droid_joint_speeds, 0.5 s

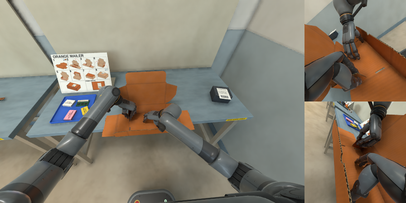R joints 14 27 -40 107 32 -61 -3, 507 -34 867, 2 2 -100, 63 77 3, 96, tips 18 -10 122, 29 106 123, 6 108 124, -18 107 121. L joints 31 25 -25 86 66 -84 -53, 560 103 897, -5 3 -100, -5 100 3, 0, tips 19 -28 123, 23 -43 122, 6 -44 122, -13 -47 121. Torso joints 740. Base. Camera 125 -6 1495, 68 -5 -73, -7 -100 0

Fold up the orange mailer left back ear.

[0.00, 0.00, 0.00, 0.00, 0.00, 0.00, 0.00, 0.00, -0.002, 0.000, -0.001, 0.000, 0.000, 0.000, 0.000, 0.000, 0.000, 0.000, 0.000, 0.000, 0.15, -0.08, -0.04, -0.32, 0.08, -0.12, 0.06, 1.00, -0.003, 0.003, 0.000, 0.000, -0.004, 0.002, 0.000, -0.002, 0.003, 0.000, 0.000, 0.000, 0.000, 0.000, 0.000, 0.000]
